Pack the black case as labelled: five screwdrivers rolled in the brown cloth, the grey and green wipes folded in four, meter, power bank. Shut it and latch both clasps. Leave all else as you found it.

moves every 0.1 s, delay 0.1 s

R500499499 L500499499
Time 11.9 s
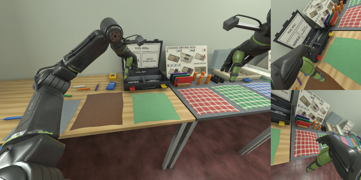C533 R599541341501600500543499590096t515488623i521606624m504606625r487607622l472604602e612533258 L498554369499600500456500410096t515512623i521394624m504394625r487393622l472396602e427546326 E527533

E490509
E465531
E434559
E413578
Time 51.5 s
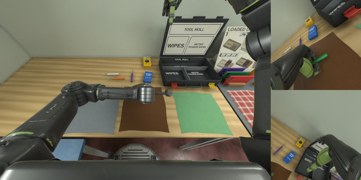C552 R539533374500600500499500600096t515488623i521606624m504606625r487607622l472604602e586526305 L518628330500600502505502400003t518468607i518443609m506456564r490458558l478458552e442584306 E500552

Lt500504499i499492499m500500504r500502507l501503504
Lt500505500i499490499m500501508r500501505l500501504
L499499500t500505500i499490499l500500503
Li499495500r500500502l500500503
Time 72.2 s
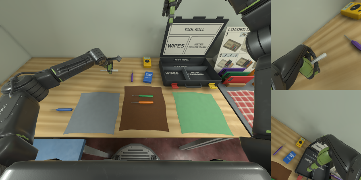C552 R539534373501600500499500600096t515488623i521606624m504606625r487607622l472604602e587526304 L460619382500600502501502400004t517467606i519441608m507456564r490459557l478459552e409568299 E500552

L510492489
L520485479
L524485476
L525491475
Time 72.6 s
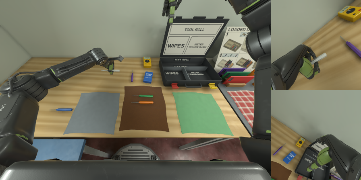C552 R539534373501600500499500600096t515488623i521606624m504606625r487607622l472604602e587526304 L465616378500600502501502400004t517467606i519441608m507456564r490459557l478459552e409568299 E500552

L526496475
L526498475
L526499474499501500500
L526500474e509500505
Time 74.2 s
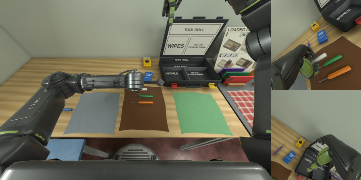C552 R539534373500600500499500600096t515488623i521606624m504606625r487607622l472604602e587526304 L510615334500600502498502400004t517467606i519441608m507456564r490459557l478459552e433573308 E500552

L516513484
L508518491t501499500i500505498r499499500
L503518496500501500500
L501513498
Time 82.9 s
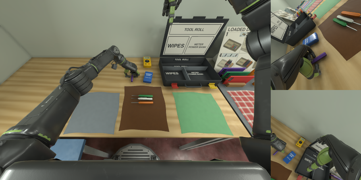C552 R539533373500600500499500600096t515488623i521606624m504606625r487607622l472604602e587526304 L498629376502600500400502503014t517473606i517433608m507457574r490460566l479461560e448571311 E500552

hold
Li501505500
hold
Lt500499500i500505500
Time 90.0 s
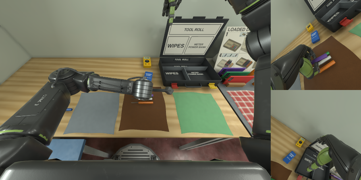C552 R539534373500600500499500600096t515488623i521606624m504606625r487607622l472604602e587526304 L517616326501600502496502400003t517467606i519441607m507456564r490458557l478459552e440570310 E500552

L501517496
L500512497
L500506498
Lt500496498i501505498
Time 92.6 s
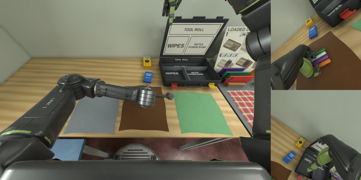C552 R539534374500600500499500600096t515488623i521606624m504606625r487607622l472604602e587526304 L518625325500600502503502400012t517473607i518435608m507457567r490458559l478459554e443575309 E500552

Lm500500504r500500504
Lr500500503
Lm500500502
Lr500500502l500500501
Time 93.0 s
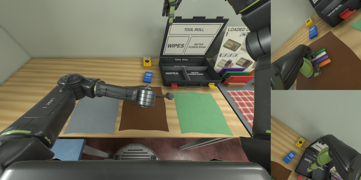C552 R539534374500600500499500600096t515488623i521606624m504606625r487607622l472604602e587526304 L518625325500600502503502400012t517472606i518434608m507457573r490460565l479461559e443575309 E500552

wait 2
L499494499e500493502
L499487499
L497481499
L492479500
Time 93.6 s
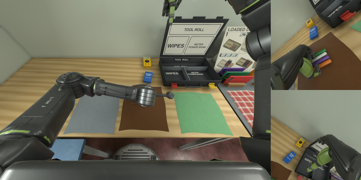C552 R539534374500600500499500600096t515488623i521606624m504606625r487607622l472604602e587526304 L518622325500600502503502400012t517472606i518434608m507457574r490459566l479461560e443573310 E500552

L479482502
L466488504
L458493505
L455496505t500501501e454492488
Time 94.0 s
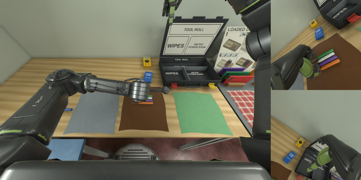C552 R539534374500600500499500600096t515488623i521606624m504606625r487607622l472604602e586526304 L509615326500600502503502400012t517472606i518434608m507457574r490459566l479461560e434570309 E500552

L455498505e454490485
L455498505t500501500
L456498505500501500500
L456498505
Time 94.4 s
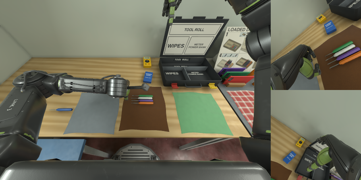C552 R539534374500600500499500600096t515488623i521606624m504606625r487607622l472604602e587526304 L490614328500600502503502400012t517473607i518434608m507457574r490459566l479461560e413566302 E500552

L455499505
L455499505i499499500e461490468
L456498505
L456498505t500501500
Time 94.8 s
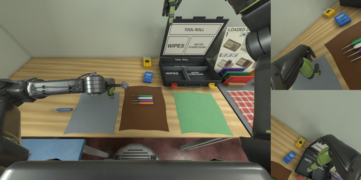C552 R539534374500600500499500600096t515488623i521606624m504606625r487607622l472604602e587526305 L470614331500600502502502400013t517473606i518434608m507457574r490459566l479461560e395564289 E500552

L456499503
L456499500
L456498495501501500500
L456498490
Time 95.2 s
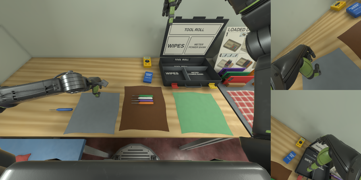C552 R539534374501600500499500600096t515488623i521606624m504606625r487607622l472604602e587526305 L450614332500600501502501400014t517474606i517433608m507457574r490459566l479461560e382560272 E500552

L458499485
L460500482
L461499479
L462499478
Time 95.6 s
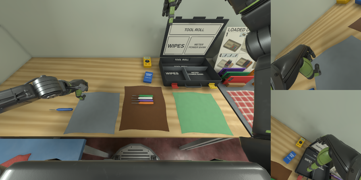C552 R539534374501600500499500600096t515488623i521606624m504606625r487607622l472604602e587526305 L431614326500600502501502400014t517474606i517433608m507457574r490459566l479461560e374556251 E500552

L462500478
L462501478
L464503479e502491459
L468506480
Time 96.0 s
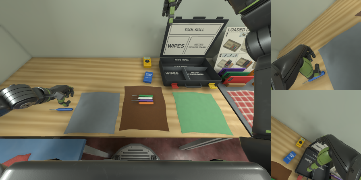C552 R539534374501600500499500600096t515488623i521606624m504606625r487607622l472604602e587526305 L414614317500600502501502400014t517474606i517433608m507457574r490459566l479461560e372550229 E500552

L477512485
L486517490
L492516494
L496511496
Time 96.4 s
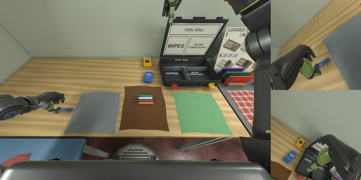C552 R539534374501600500499500600096t515488623i521606624m504606625r487607622l472604602e587526305 L403620310500600502501502400014t517474606i517433608m507457574r490459566l479461560e373548219 E500552

L499506497
hold
hold
hold
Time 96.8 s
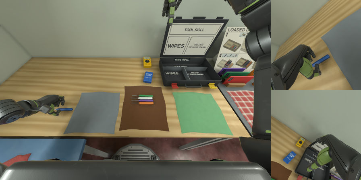C552 R539534374501600500499500600096t515488623i521606624m504606625r487607622l472604602e587526305 L402623309500600502501502400014t517474606i517433608m507457574r490459566l479461560e373548219 E500552

hold
hold
L501498500
L502498500
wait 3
L501507498
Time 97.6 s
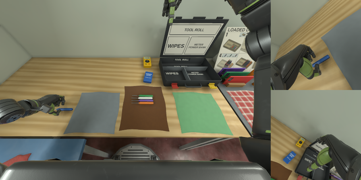C552 R539534374501600500499500600096t515488623i521606624m504606625r487607622l472604602e587526305 L402623309500600502501502400014t517474606i517433608m507457574r490459566l479461560e373548219 E500552

L502514498
L502514498
L501510498
hold
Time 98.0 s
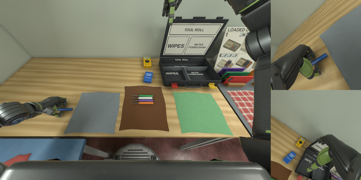C552 R539534374501600500499500600096t515488623i521606624m504606625r487607622l472604602e587526305 L403628309500600502501502400014t517474606i517433608m507457574r490459566l479461560e373548221 E500552

L501502498
hold
Lt500500501
Lt500496501i500504501
hold
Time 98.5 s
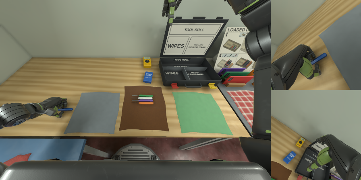C552 R539534374501600500499500600096t515488623i521606624m504606625r487607622l472604602e587526305 L402629309500600502501502400014t517473606i517433607m507457574r490459566l479461560e373549221 E500552

Li501505501
Lt501497500i501505500
Li501505500
Li500505500
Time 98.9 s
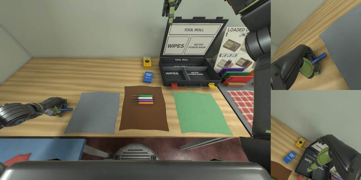C552 R539534374501600500499500600096t515488623i521606624m504606625r487607622l472604602e587526305 L402629309500600502501502400007t517470606i518439607m507457574r490459566l479461560e373549221 E500552

Lt500503501i500504501
Lt500501500i499500500
Lt500498499i500501499m500500498r500500499l500500498
Lt500496499i500501499m500500497r500500497l501500497
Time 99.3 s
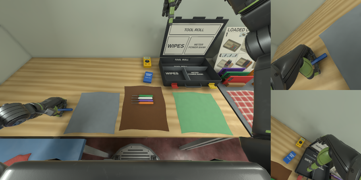C552 R539534374501600500499500600096t515488623i521606624m504606625r487607622l472604602e587526305 L402629309500600502501502400006t517470605i518442607m507457574r490459566l479461560e373549221 E500552

Lt501496500m500500497
Li501503500m500500497r500500497l501499497
Lm500500497r500500497
hold
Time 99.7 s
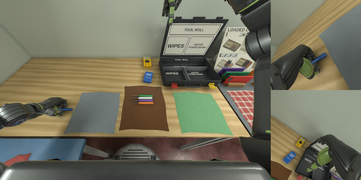C552 R539534374501600500499500600096t515488623i521606624m504606625r487607622l472604602e587526305 L402629309500600502501502400003t518467605i519441607m507457570r490460562l479460556e373549221 E500552

L501502499i500504499m500500497r500500497l500500498
hold
Lm500500497r500499498l500500498
hold
hold
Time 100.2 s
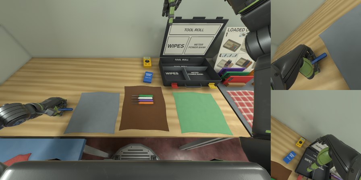C552 R539534374501600500499500600096t515488623i521606624m504606625r487607622l472604602e587526305 L402629309500600502501502400003t518467605i518441607m507457566r491459559l479460553e373549221 E500552

Lm500499498r499499499l500499499
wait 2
L500498499
L500494499
L501491499
